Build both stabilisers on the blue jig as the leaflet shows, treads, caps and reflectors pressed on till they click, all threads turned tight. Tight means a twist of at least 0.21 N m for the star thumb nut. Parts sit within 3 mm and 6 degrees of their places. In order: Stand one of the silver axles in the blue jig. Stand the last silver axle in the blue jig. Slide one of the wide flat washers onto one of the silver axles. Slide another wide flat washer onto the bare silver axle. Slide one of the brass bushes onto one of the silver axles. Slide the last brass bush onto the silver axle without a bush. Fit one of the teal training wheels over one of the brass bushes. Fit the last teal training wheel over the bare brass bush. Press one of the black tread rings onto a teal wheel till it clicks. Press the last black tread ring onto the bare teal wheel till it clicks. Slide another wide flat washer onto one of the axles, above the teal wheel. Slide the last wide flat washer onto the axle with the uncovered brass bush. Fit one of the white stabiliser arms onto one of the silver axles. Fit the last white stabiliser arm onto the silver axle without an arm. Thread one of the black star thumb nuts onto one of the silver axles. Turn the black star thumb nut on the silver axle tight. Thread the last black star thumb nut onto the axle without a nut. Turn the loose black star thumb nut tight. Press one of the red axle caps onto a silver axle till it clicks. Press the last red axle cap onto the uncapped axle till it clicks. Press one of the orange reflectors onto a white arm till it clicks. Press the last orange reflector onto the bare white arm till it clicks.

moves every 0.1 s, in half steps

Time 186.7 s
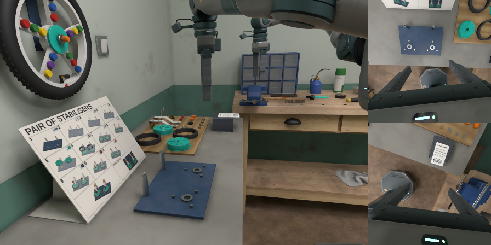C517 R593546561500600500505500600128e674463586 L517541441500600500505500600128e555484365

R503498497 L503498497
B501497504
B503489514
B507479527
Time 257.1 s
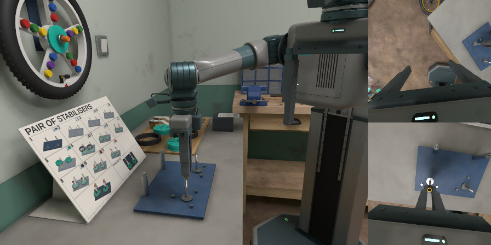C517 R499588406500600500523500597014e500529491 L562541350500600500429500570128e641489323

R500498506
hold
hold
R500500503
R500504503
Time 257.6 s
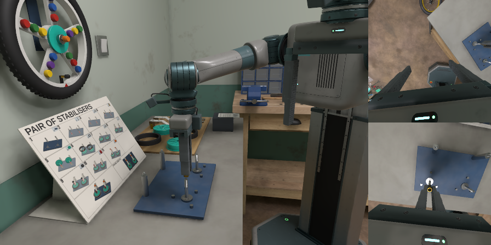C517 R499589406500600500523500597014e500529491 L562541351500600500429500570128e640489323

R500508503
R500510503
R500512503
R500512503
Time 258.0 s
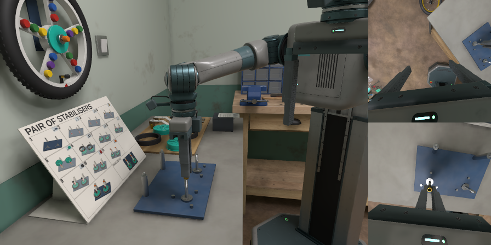C517 R499590406500600500523500597014e501530491 L562541351500600500429500570128e640489323

R500512503
R500512503
R500512503
R500512503
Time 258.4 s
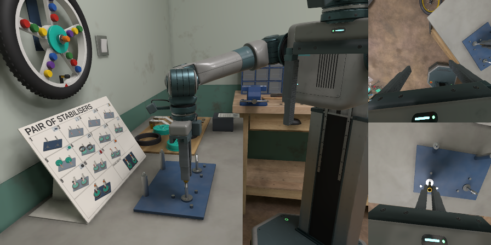C517 R499593406500600500523500597014e501532491 L562541351500600500429500570128e641489323

R501510501
R503510503
R503510503
R500510503
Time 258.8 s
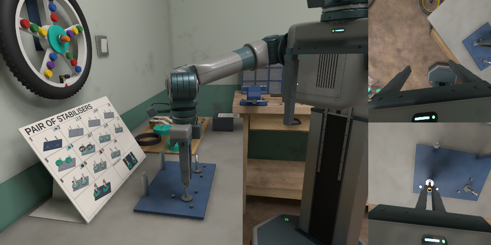C517 R499595406500600500523500597014e501533491 L562541351500600500429500570128e641489323

R500510503
R500512503
R500512503
R500512503
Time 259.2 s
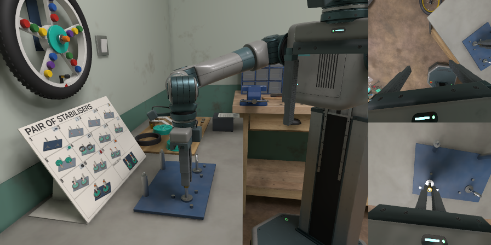C517 R499597406500600500523500597014e501534491 L562541351500600500429500570128e641489323

R500510503
R501512501
R501512501
R502512504
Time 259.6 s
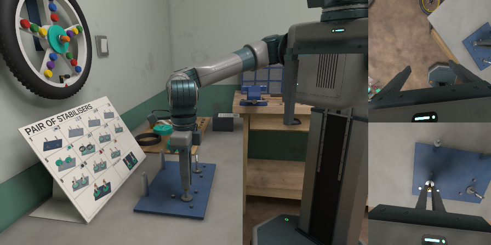C517 R499600406500600500523500597014e502536491 L562541351500600500429500570128e641489323

R502510504
R500510503
R500510503
R501512501
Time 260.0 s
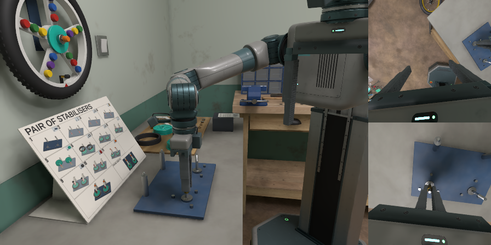C517 R499602406500600500523500597014e502537491 L562541351500600500429500570128e640489323

R501512501
R501512501
R500510503
R502512504
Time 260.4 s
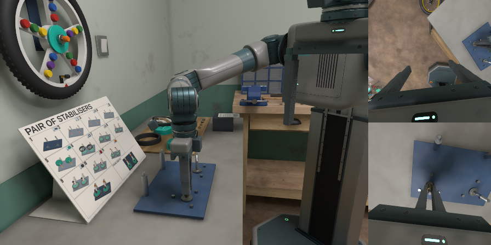C517 R499604406500600500523500597014e502538491 L562541351500600500429500570128e640489323

R502510504
hold
R500498503
hold
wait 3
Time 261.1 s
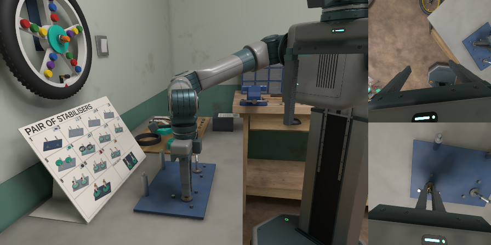C517 R499605406500600500523500597014e503539492 L562541351500600500429500570128e640489323

hold
R501498501500500500512
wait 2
R502496504
hold
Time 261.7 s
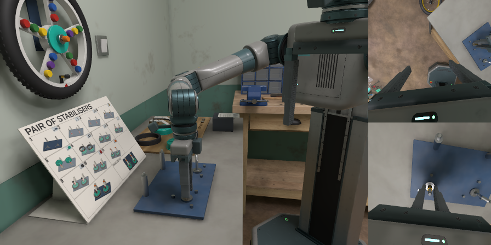C517 R499605406500600500523500597026e503539491 L562541351500600500429500570128e640489323

hold
R500496503
R501478501
R500452503
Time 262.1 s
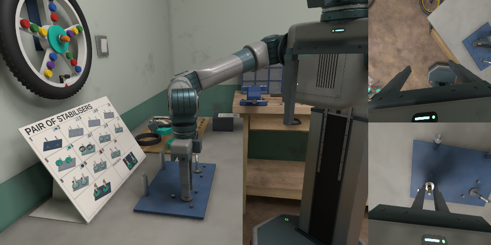C517 R499604406500600500523500597026e502539492 L562541351500600500429500570128e640489323

R497418516500504500500
R491396537500510500500
R480406579500520500500
R471438619500530500506e464480608
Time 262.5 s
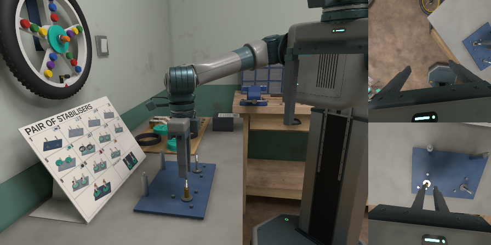C517 R498592410500600500527500596026e499532496 L562541350500600500429500570128e640489323

R461472648500538500500e466494636
R457490661500542500500e473502649
R457500664501542499500e484506652
R459502665501542499500e494506653
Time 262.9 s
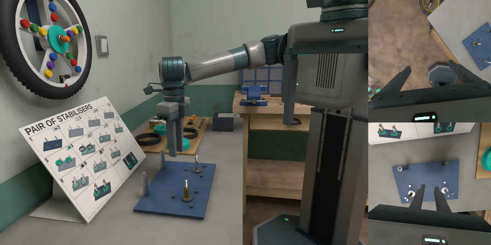C517 R491586434499600499547501588032e494531522 L562541351500600500429500570128e641489323

R460502663501542499500e503506654
R460502663501542499500e512500651
R459502662501542499500e520496648
R459502662501540499500e527490643
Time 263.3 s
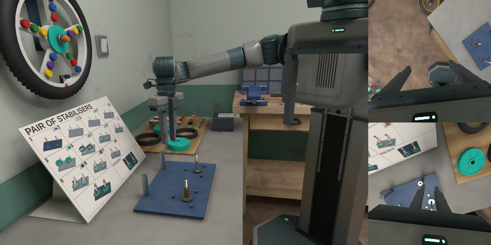C517 R484587461499600499567501574032e495532548 L562541351500600500429500570128e641489323

R459502662501540499500e535488640
R459502662501540499500e542484635
R459502662501542499500
R459500662500542500500
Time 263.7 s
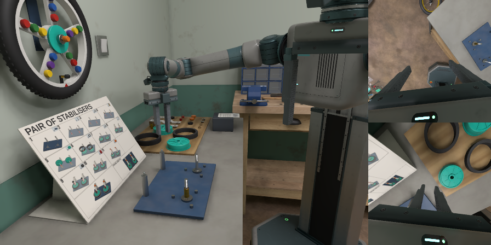C517 R476587492500600500585500553032e502529573 L562541351500600500429500570128e640490323

R459500662500542500500
R460500661501542501500
R458500659501542501500
R458500659503540500500
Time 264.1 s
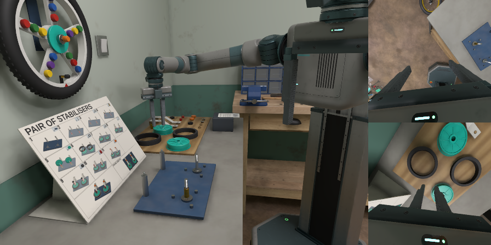C517 R468588520500600500595500530032e513525593 L561541351500600500429500570128e640490323

R458500659500540500500
R460500661500540500500
R460500661500542500500
R460500661501542501500
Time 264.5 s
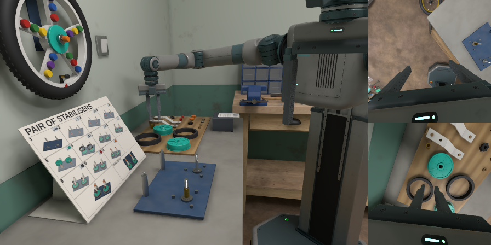C517 R462588544501600499600500510032e523520605 L561541351500600500429500570128e640490323

R460508658501540501500
R461518651501538501500
R469534623501532501500
R479546589501526501500
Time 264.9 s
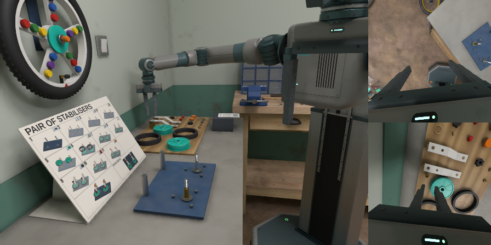C517 R454591573501600499599499483032e530517611 L561541351500600500429500570128e640490323

R490548553
R495538523501508501500
R500522506
hold
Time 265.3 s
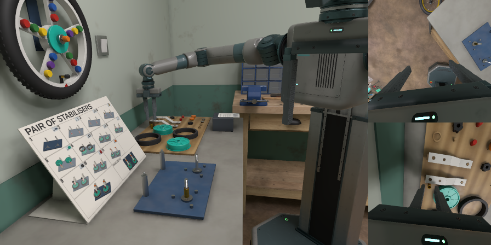C517 R452599580501600500597499476032e530518612 L561541351500600500429500570128e640490323

hold
R503498500
hold
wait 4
R504496496
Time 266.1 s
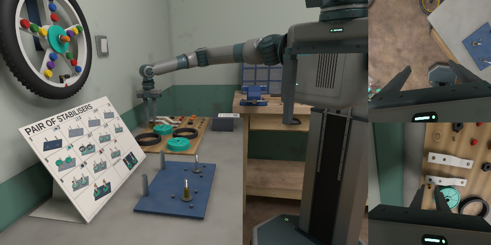C517 R452599580500600500597500476032e530518612 L561541351500600500429500570128e640490323

hold
hold
hold
R503498497
R501510496
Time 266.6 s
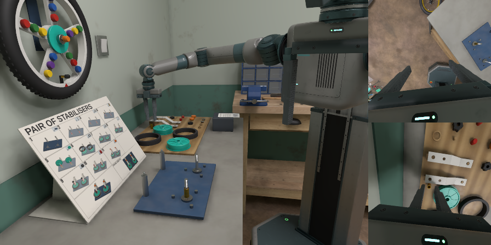C517 R452599579500600500597500476032e530518612 L561541351500600500429500570128e640490323

R501524496
R501536496e490506491
R503538497
R503532497
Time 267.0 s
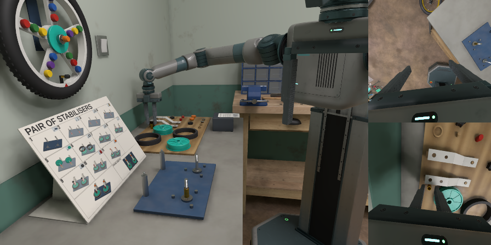C517 R452605579500600500597500476032e529519611 L561541351500600500429500570128e640489323

R503526497
R501516499
hold
hold
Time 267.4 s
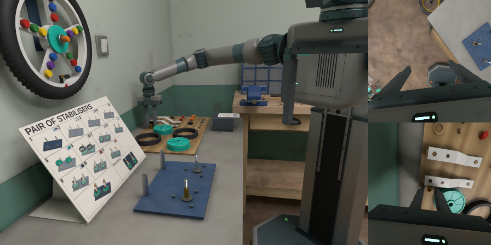C517 R452609578500600500597500476032e529520610 L561541351500600500429500570128e640489323

hold
R503496500500500500476
hold
hold
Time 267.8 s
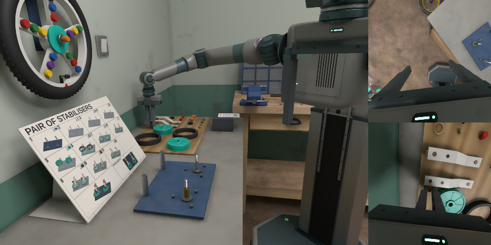C517 R452608578500600500597500476014e529520610 L561541351500600500429500570128e640489323

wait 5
R503474500
R504448498
R507408493501496501500
R512384478500492500500
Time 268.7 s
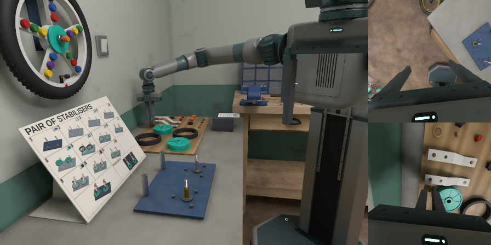C517 R452604578500600500597500477014e530518611 L561541351500600500429500570128e640489323

R526384448500480500500
R539406412500468500500
R554438381500458500500
R560464365500454500500
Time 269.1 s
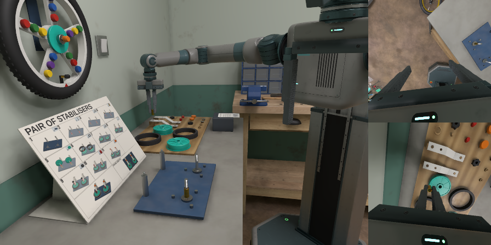C517 R456586568499600500599501489014e530515612 L562541351500600500429500570128e640489323

R564482358500452497500
R565490357500450497500
R566492355500450497500e449522449
R565492357499452499500e446518443
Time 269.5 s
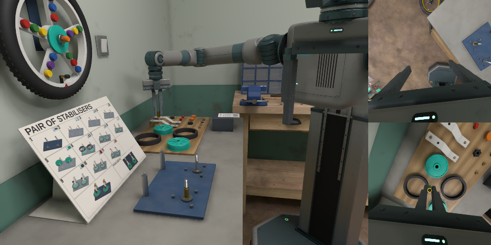C517 R468582541500600501598500522014e524518606 L561541351500600500429500570128e640489323

R565492357499452499500e441520434
R565492357499452499500e438530422
R565492357499452499500e436534413
R565494357499452499500e436532404
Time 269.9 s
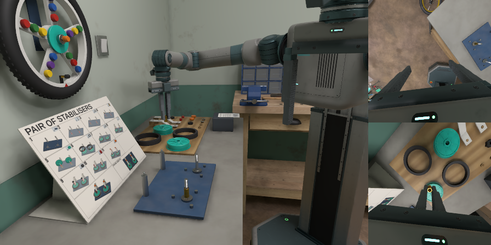C517 R479581517500600500588500548014e514523594 L561541351500600500429500570128e640489323

R565494357500452500500e435530393
R565492357500452500500e436524383
R565492357500452500500
R564492358499450499500
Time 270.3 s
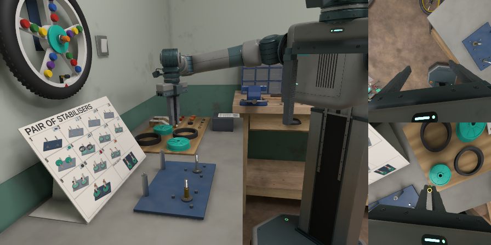C517 R489581492500600500570500571014e503527575 L561541351500600500429500570128e640489323

R564492358499450499500
R564492358499452499500e456492361
R565496359500452500500e463484356
R562502362499454501500e473488357
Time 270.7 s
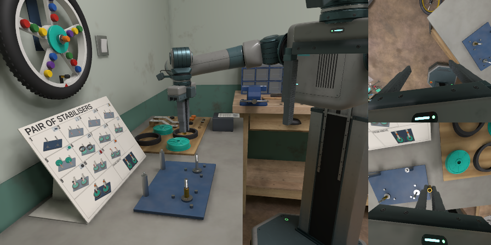C517 R500580468500600501547499588014e495527551 L561541351500600500429500570128e640489323

R558518377499458501500
R547534397497464500500
R532542435499474499500
R517542467
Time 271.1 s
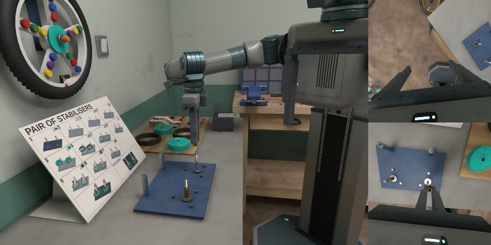C517 R508585449500600501526499597014e493530531 L562541350500600500429500570128e640489323

R507528490
hold
hold
R501498501499500501500
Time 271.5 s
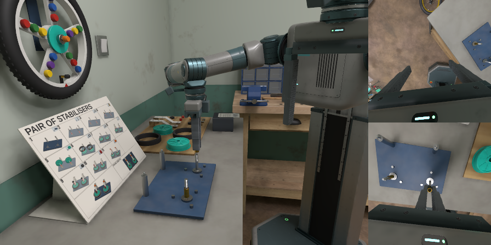C517 R509588447500600500523500597014e494532530 L562541351500600500429500570128e640489323

R501498501
hold
hold
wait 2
R500500506
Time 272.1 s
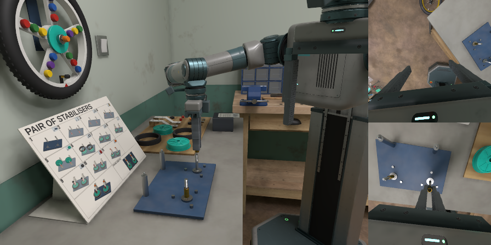C517 R509588447500600500523500597014e494532530 L562541351500600500429500570128e640489323

hold
hold
R500498503
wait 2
R501500501
R501506501
